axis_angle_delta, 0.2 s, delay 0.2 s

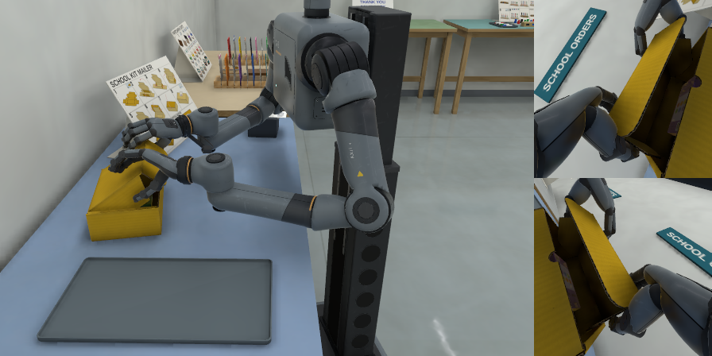R 522 -99 985, 82 0 -57, 47 57 68, 44, tips 18 15 123, 26 75 125, 6 77 124, -15 77 121. L 528 107 988, 83 -2 -56, -45 57 -69, 65, tips 17 -7 124, 27 -88 125, 6 -88 125, -16 -88 122. Base. Camera 408 1108 1470, -19 -88 -44, -98 21 0

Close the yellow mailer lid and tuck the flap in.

right position: 1.6 -2.1 1.8; rotation: -0.03 0.98 -0.20 9.3; gripper: 4.3; thumb: -0.1 0.1 0.0; index: 0.0 0.1 0.0; middle: 0.0 0.0 0.0; ring: 0.0 0.0 0.0
left position: 1.8 1.7 1.6; rotation: 0.03 1.00 -0.08 8.4; gripper: 9.6; thumb: 0.3 2.8 -0.6; index: 0.2 -1.7 -0.1; middle: 0.0 -1.9 0.0; ring: -0.2 -1.8 0.0
base: 0.0 0.0 0.0
